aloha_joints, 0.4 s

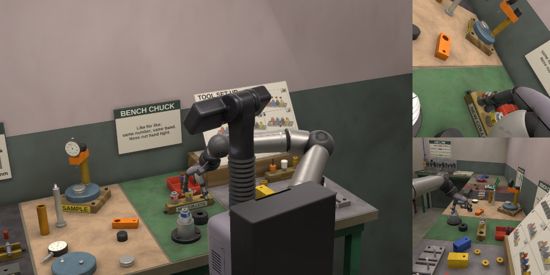R joints 136 57 69 128 90 68 -123, 429 -87 111, 0 0 -100, 96 26 0, 80, tips 13 -7 104, 20 85 106, 5 85 105, -8 34 55. Torso joints 634. Base. Camera -962 700 867, 81 -48 -34, -53 -85 -4
[2.373, 1.002, 1.197, 2.234, 1.565, 1.184, -2.152, 0.99, 0.013, -0.007, 0.104, 0.020, 0.085, 0.106, 0.005, 0.085, 0.105, -0.008, 0.034, 0.055, 0.634, 0.000, 0.000, 0.000]

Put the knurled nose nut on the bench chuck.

[2.255, 1.100, 1.095, 2.266, 1.427, 1.027, -2.312, 0.98, 0.013, -0.007, 0.104, 0.020, 0.084, 0.105, 0.005, 0.085, 0.105, -0.008, 0.034, 0.055, 0.634, 0.000, 0.000, 0.000]
